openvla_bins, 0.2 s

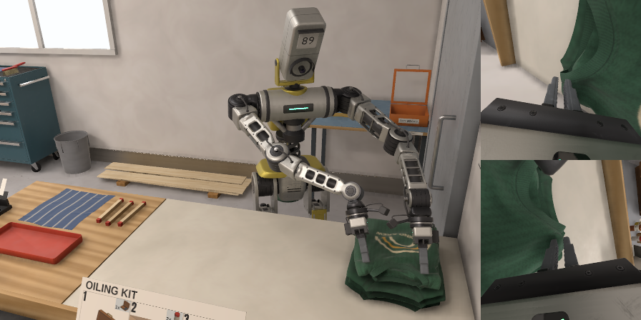R 384 301 1300, 12 96 -26, -33 -21 -92, 12. L 538 321 1241, -2 98 -21, 33 21 92, 12. Base. Camera 1729, -4 -91 -40

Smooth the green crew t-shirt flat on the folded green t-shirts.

128 131 129 127 128 128 28 128 131 129 128 128 128 28 128 128 128
